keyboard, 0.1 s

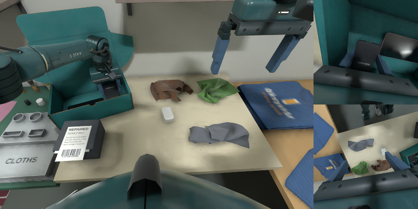R 180 180 268, 0 100 0, -100 0 -5, 110. L -202 460 497, 0 100 0, -93 0 -38, 61. Base. Head -3 48. Camera 496, 0 74 67, 100 0 0

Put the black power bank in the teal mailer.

L> f2 x10
